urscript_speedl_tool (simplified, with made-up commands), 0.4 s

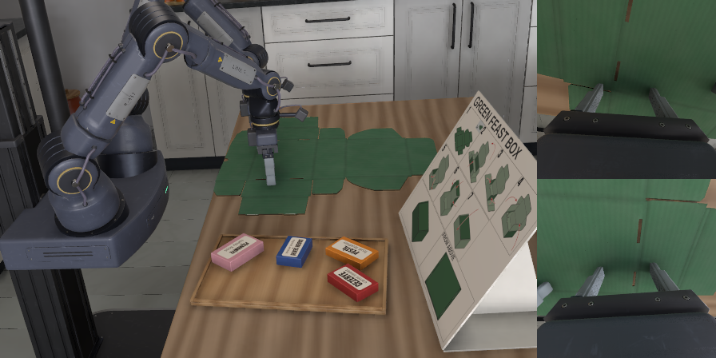R -52 684 1410, 1 100 0, 2 0 -100, 81. L -78 684 1610, 1 100 0, 2 0 -100, 81. Base. Camera 699, -4 45 89, 100 8 0

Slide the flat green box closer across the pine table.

right: speedl(in_tool([-0.078, -0.025, 0.000, 0.01, 0.00, -0.16]), a=5)
right: rq_move(67)
left: speedl(in_tool([-0.111, -0.021, 0.001, 0.00, 0.00, -0.16]), a=5)
left: rq_move(67)
set_base([0.000, 0.000, 0.000])
